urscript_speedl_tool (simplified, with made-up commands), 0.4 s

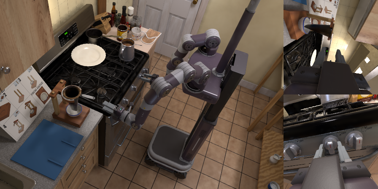R 216 1507 1484, -90 19 39, 40 1 92, 44. L -62 1193 905, -87 2 49, -3 -100 -1, 36. Base. Camera 2355, 10 76 65, 99 -13 0

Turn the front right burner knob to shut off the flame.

right: speedl(in_tool([0.001, 0.000, -0.028, 0.00, 0.00, 0.00]), a=5)
right: rq_move(136)
left: speedl(in_tool([0.000, 0.000, 0.000, 0.00, 0.00, 0.00]), a=5)
left: rq_move(158)
set_base([0.000, 0.000, 0.000])
